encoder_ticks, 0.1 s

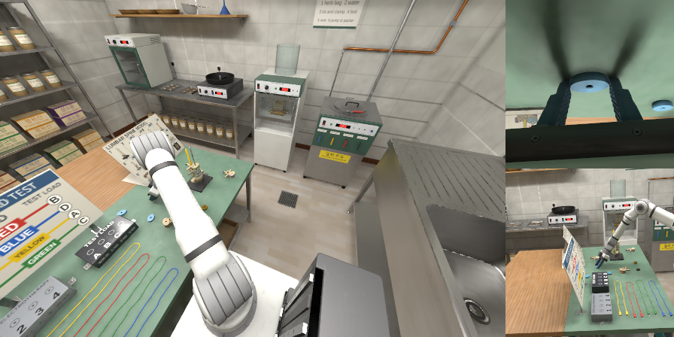R joints 31 59 87 74 26 -113, 701 -274 17, 56 15 -81, -26 97 0, 44. Torso joints 520. Base. Head -68 43. Camera -45 73 777, 28 -68 -68, -93 -38 0
2399,2718,3039,2894,2342,768,44,520,0,0,2048,1276,2532

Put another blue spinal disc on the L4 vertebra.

2399,2710,3042,2885,2343,777,34,520,0,0,2048,1277,2532
